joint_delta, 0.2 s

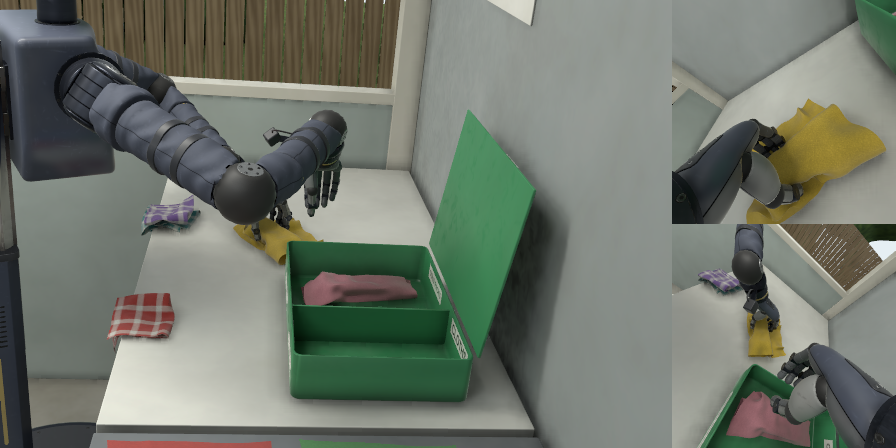R joints 56 66 -57 111 93 -61 -25, 484 -232 202, 0 0 -100, 46 89 0, 26, tips 15 26 124, 21 67 125, 4 67 125, -12 67 122, -28 69 109. L joints 63 21 -100 98 17 -76 96, 527 22 30, 10 0 -99, -99 -3 -10, 48, tips 17 -10 124, 21 -74 125, 4 -73 125, -12 -71 122, -27 -69 109. Torso joints 747. Base. Camera -294 -1586 832, 49 78 -39, 86 -50 8

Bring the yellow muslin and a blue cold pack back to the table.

R500500500500500500500499t500500500i500500500m500499500r500500500l500500500 L497502509499536505484485t499474496i501513497m500507498r500503500l500501500 B500500500
